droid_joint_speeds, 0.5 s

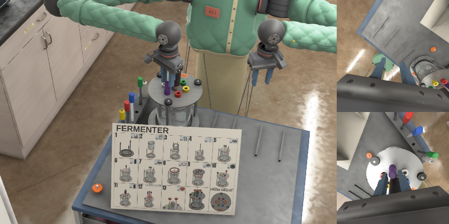R joints 101 45 -89 121 -79 93 108, 637 -120 250, 0 0 -100, -53 -85 0, 29. L joints 101 56 -83 127 104 -99 -80, 589 212 289, 0 0 -100, 46 -89 0, 40. Torso joints 713. Base. Camera 1897 184 1304, -71 -17 -68, -25 97 2

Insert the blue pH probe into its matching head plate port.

[0.03, 0.21, -0.01, -0.02, 0.02, 0.05, -0.21, 0.70, 0.00, 0.00, 0.00, 0.00, 0.00, 0.00, 0.00, 0.64, 0.000, 0.000, 0.000, 0.000]
